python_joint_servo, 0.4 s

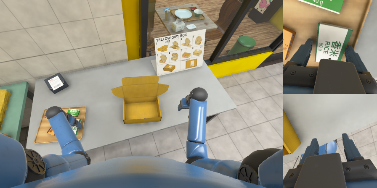R joints 9 0 107 1 -99 -9, 456 -271 907, 14 0 -99, 0 -100 0, 60. L joints 40 4 83 0 -87 -41, 370 457 802, 0 0 -100, -1 -100 0, 83. Torso joints 773. Base. Camera 98 1 1683, 51 0 -86, 1 -100 0
right.servo_j([0.158, -0.006, 1.862, 0.022, -1.719, -0.155])
right.gripper.move(0.060)
left.servo_j([0.696, 0.068, 1.456, 0.003, -1.525, -0.711])
left.gripper.move(0.083)
torso.move(0.773)
base.move(0.000, 0.000, 0.000)

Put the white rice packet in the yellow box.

left.servo_j([0.696, 0.070, 1.445, 0.003, -1.517, -0.711])
left.gripper.move(0.080)
